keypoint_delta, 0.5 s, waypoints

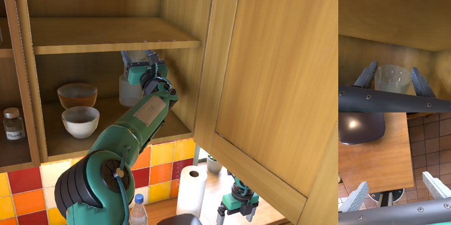R 281 776 709, 0 100 0, 92 0 40, 110. L -80 273 896, -41 -35 84, 90 -1 44, 67. Camera 1041, 4 47 88, 100 -8 0

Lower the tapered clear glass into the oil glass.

R500500500500500500500500500 L490515518490551509499550514
